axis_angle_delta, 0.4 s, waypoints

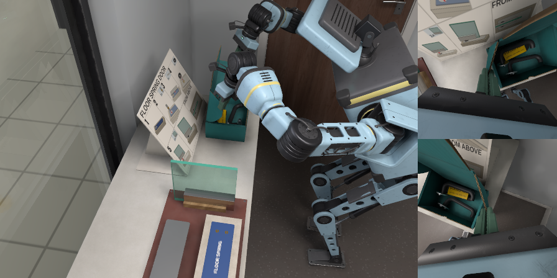R 588 -132 193, 41 20 -89, 54 -84 6, 2. L 599 160 186, 29 -12 -95, -55 -83 -6, 2. Base. Camera 492 1152 972, 11 -72 -69, -99 -16 0

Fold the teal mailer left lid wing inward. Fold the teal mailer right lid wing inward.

right position: -1.3 1.7 -0.8; rotation: 0.13 -0.18 -0.97 17.4; gripper: 0.0
left position: -1.4 -1.7 -0.6; rotation: -0.14 -0.18 0.97 16.7; gripper: 0.0
base: 0.0 0.0 0.0
